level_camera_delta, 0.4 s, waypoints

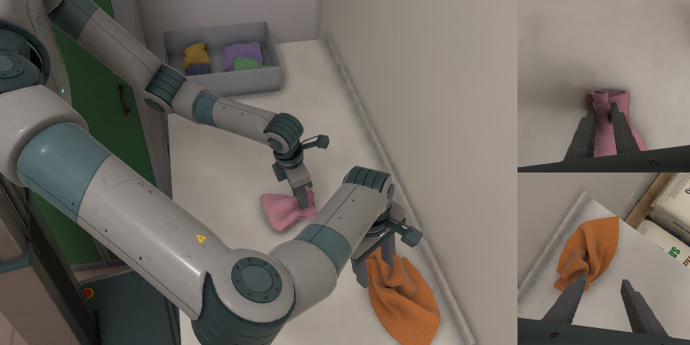R 222 871 540, 21 98 3, -77 18 -61, 60. L 96 1000 832, 20 98 7, 33 0 -94, 23. Base. Camera 1029, -1 73 68, 100 1 0

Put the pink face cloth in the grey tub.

R500500500500500500500 L490452501500501500496 B500500500
